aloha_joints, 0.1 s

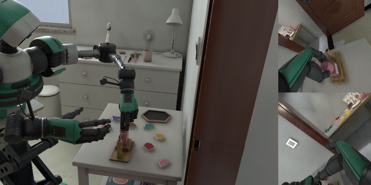R joints 37 20 -2 111 68 -59 62, 584 -93 301, 10 99 -8, 99 -10 -5, 96, tips 15 -12 123, 21 106 124, 4 106 125, -13 107 122, -28 104 102. L joints 95 64 -87 108 94 -53 -10, 526 174 115, -1 -1 -100, -62 78 0, 27, tips 15 -26 124, 24 -68 126, 6 -68 125, -10 -43 56, -22 -42 51. Torso joints 196. Camera 1058 -648 708, -45 79 -41, 86 51 4
[1.663, 1.121, -1.516, 1.883, 1.639, -0.917, -0.177, 0.29, 0.015, -0.026, 0.124, 0.024, -0.068, 0.126, 0.006, -0.068, 0.125, -0.010, -0.043, 0.056, -0.022, -0.042, 0.051, 0.642, 0.345, -0.040, 1.938, 1.188, -1.026, 1.077, 1.00, 0.015, -0.012, 0.123, 0.021, 0.106, 0.124, 0.004, 0.106, 0.125, -0.013, 0.107, 0.122, -0.028, 0.104, 0.102, 0.196]

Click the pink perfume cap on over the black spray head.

[1.656, 1.120, -1.519, 1.882, 1.632, -0.910, -0.177, 0.18, 0.016, -0.026, 0.124, 0.024, -0.067, 0.126, 0.006, -0.067, 0.125, -0.010, -0.044, 0.056, -0.021, -0.041, 0.052, 0.641, 0.345, -0.040, 1.937, 1.188, -1.026, 1.077, 1.00, 0.015, -0.012, 0.123, 0.021, 0.106, 0.124, 0.004, 0.106, 0.125, -0.013, 0.107, 0.122, -0.028, 0.104, 0.102, 0.196]
